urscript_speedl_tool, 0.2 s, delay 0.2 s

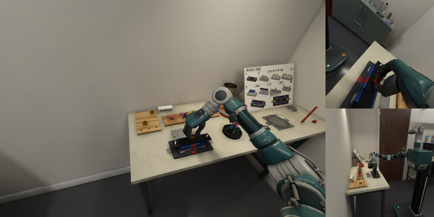R 143 464 382, -1 100 0, -97 -1 -24, 13, tips 15 32 124, 24 61 126, 7 60 125, -10 43 56, -22 42 51. Base. Head -11 38. Camera 552, 0 62 79, 100 0 0

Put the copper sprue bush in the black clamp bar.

speedl(in_tool([-0.001, 0.000, 0.034, 0.00, 0.00, 0.00]), a=5)
rq_move(255)
set_thumb([0.000, 0.000, 0.000])
set_index([0.000, 0.000, 0.000])
set_middle([0.000, 0.000, 0.000])
set_ring([0.000, 0.000, 0.000])
set_little([0.000, 0.000, 0.000])
set_base([0.000, 0.000, 0.00])
set_head([0.00, 0.00])
